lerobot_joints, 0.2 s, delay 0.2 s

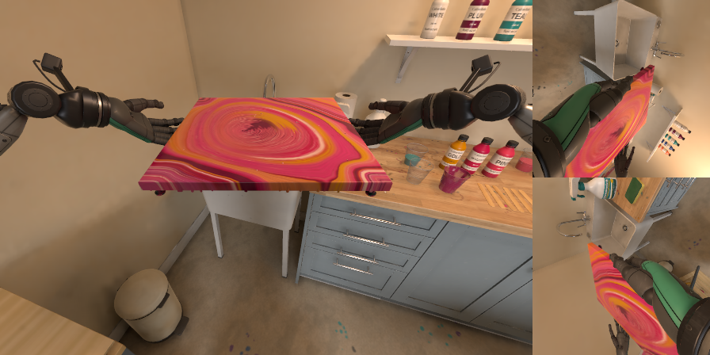R joints 47 65 -33 108 90 -47 140, 563 -191 492, 52 84 14, 43 -11 -90, 16, tips 69 88 87, 30 114 118, 6 123 125, -19 114 119, -43 98 103. L joints 41 57 -23 106 86 -55 137, 565 191 492, 50 -86 13, -43 -11 89, 17, tips 69 -87 87, 30 -114 118, 6 -123 125, -19 -115 119, -43 -97 103. Torso joints 443. Base. Head 0 38. Camera 88 0 665, 79 0 -62, 0 -100 0
{"right_j1.pos": 47.3, "right_j2.pos": 64.5, "right_j3.pos": -33.1, "right_j4.pos": 108.1, "right_j5.pos": 89.8, "right_j6.pos": -47.1, "right_j7.pos": 140.4, "right_grip.pos": 16, "right_thumb_x.pos": 68.6, "right_thumb_y.pos": 88.0, "right_thumb_z.pos": 86.9, "right_index_x.pos": 30.0, "right_index_y.pos": 114.4, "right_index_z.pos": 118.0, "right_middle_x.pos": 5.5, "right_middle_y.pos": 122.6, "right_middle_z.pos": 125.0, "right_ring_x.pos": -18.8, "right_ring_y.pos": 114.5, "right_ring_z.pos": 119.5, "right_little_x.pos": -42.6, "right_little_y.pos": 97.9, "right_little_z.pos": 103.1, "left_j1.pos": 41.3, "left_j2.pos": 57.2, "left_j3.pos": -22.7, "left_j4.pos": 106.4, "left_j5.pos": 86.1, "left_j6.pos": -54.8, "left_j7.pos": 136.9, "left_grip.pos": 17, "left_thumb_x.pos": 68.9, "left_thumb_y.pos": -87.3, "left_thumb_z.pos": 86.5, "left_index_x.pos": 29.9, "left_index_y.pos": -114.5, "left_index_z.pos": 118.2, "left_middle_x.pos": 5.6, "left_middle_y.pos": -123.2, "left_middle_z.pos": 125.2, "left_ring_x.pos": -19.1, "left_ring_y.pos": -114.6, "left_ring_z.pos": 119.1, "left_little_x.pos": -42.7, "left_little_y.pos": -96.8, "left_little_z.pos": 102.7, "t1.pos": 443.0, "forward.pos": 0.0, "left.pos": 0.0, "turn_left.pos": 0.0, "pan.pos": -0.1, "tilt.pos": 38.0}

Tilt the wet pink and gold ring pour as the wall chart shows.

{"right_j1.pos": 47.4, "right_j2.pos": 64.6, "right_j3.pos": -33.1, "right_j4.pos": 108.3, "right_j5.pos": 89.9, "right_j6.pos": -47.2, "right_j7.pos": 140.6, "right_grip.pos": 15, "right_thumb_x.pos": 68.7, "right_thumb_y.pos": 87.7, "right_thumb_z.pos": 87.0, "right_index_x.pos": 29.9, "right_index_y.pos": 113.8, "right_index_z.pos": 118.1, "right_middle_x.pos": 5.8, "right_middle_y.pos": 120.3, "right_middle_z.pos": 125.1, "right_ring_x.pos": -18.8, "right_ring_y.pos": 114.5, "right_ring_z.pos": 119.5, "right_little_x.pos": -41.8, "right_little_y.pos": 95.7, "right_little_z.pos": 103.7, "left_j1.pos": 41.3, "left_j2.pos": 57.3, "left_j3.pos": -22.7, "left_j4.pos": 106.6, "left_j5.pos": 86.1, "left_j6.pos": -54.8, "left_j7.pos": 137.0, "left_grip.pos": 15, "left_thumb_x.pos": 68.8, "left_thumb_y.pos": -87.3, "left_thumb_z.pos": 86.6, "left_index_x.pos": 29.9, "left_index_y.pos": -114.3, "left_index_z.pos": 118.2, "left_middle_x.pos": 6.6, "left_middle_y.pos": -119.0, "left_middle_z.pos": 126.2, "left_ring_x.pos": -19.0, "left_ring_y.pos": -114.6, "left_ring_z.pos": 119.1, "left_little_x.pos": -41.9, "left_little_y.pos": -96.9, "left_little_z.pos": 102.7, "t1.pos": 443.1, "forward.pos": 9.4, "left.pos": -0.2, "turn_left.pos": 0.0, "pan.pos": -0.1, "tilt.pos": 38.0}
